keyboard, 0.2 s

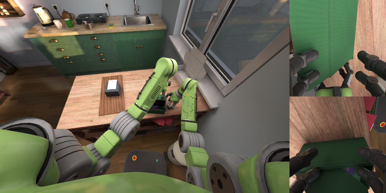R 179 669 398, -33 94 8, -20 1 -98, 60, tips 19 -38 146, 18 38 147, -18 38 147, -18 -38 145. L 99 523 399, 2 98 21, 9 -21 97, 59, tips 19 38 147, 18 -38 147, -18 -37 147, -18 38 147. Base. Camera 1533, 0 82 57, 100 0 0

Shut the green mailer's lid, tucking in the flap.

L> a2 f14 s15 i1 q1
